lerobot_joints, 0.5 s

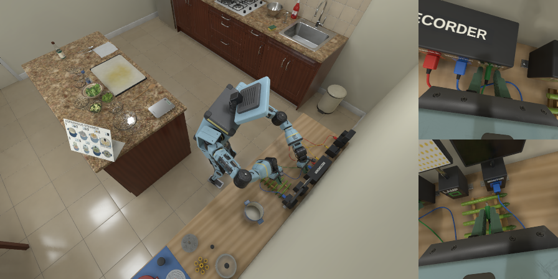R joints 109 26 -112 100 -135 73 103, 585 -137 111, 62 -16 -77, -24 -97 0, 11. L joints 92 9 -92 43 -115 44 30, 735 97 49, 56 -14 -82, -25 -97 0, 25. Torso joints 470. Base. Camera 441 -871 1643, -29 43 -85, 85 53 -2
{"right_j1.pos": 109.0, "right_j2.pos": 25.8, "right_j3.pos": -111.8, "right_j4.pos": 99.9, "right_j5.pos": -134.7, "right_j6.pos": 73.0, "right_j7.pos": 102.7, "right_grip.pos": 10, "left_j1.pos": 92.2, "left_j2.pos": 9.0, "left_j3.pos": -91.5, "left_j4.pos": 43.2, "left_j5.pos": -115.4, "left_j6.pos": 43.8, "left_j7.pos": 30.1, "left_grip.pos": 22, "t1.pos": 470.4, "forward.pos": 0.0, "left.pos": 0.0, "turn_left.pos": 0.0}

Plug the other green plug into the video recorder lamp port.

{"right_j1.pos": 108.8, "right_j2.pos": 25.2, "right_j3.pos": -111.7, "right_j4.pos": 99.2, "right_j5.pos": -134.7, "right_j6.pos": 72.9, "right_j7.pos": 102.6, "right_grip.pos": 0, "left_j1.pos": 96.5, "left_j2.pos": 17.2, "left_j3.pos": -91.5, "left_j4.pos": 58.2, "left_j5.pos": -117.2, "left_j6.pos": 49.7, "left_j7.pos": 36.3, "left_grip.pos": 22, "t1.pos": 470.4, "forward.pos": 0.1, "left.pos": 0.0, "turn_left.pos": 0.0}
